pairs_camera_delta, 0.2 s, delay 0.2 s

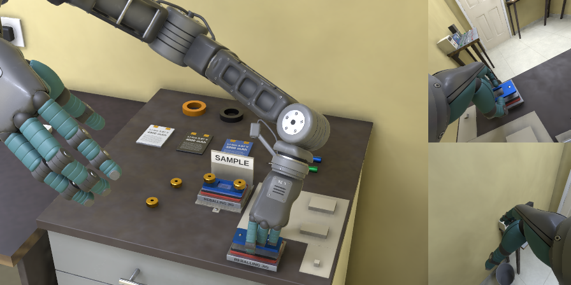R -110 2 573, 69 55 47, 25 43 -87, 96, tips 15 -12 123, 21 106 124, 4 106 125, -13 107 122. L 74 178 1070, -16 80 58, 34 -51 79, 17, tips 17 -25 106, 17 -69 108, 6 -45 62, -10 -44 56. Base. Camera 1547, -1 -85 -53

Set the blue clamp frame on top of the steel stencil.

R: position x=+0 y=+0 z=+0 | L: position x=+0 y=+8 z=+4 rotation rx=-0.5 ry=+0.2 rz=+0.1 grip=-15 thumb thumb_x=+1 thumb_y=-10 thumb_z=-4 index index_x=+1 index_y=+9 index_z=-3 middle middle_x=+0 middle_y=+0 middle_z=+0 ring ring_x=+0 ring_y=+0 ring_z=+0 | base forward=+0 left=+0 turn_left=+0.0
